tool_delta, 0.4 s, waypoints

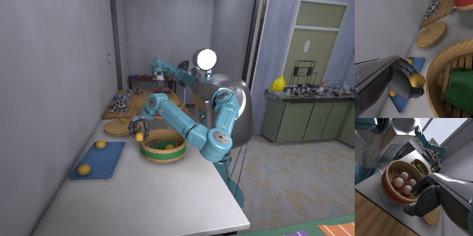R -117 272 1295, 0 100 0, 18 0 -98, 40, tips 15 19 124, 21 74 125, 4 74 125. L -166 376 734, -5 100 1, 88 5 -48, 39, tips 15 -19 124, 21 -73 125, 4 -73 125. Base. Camera 1274, 1 36 93, 100 -3 0

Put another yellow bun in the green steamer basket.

R500500500500500500501t500500500i500500500m500500500 L553556523499502516485t500496499i500502500m500501500
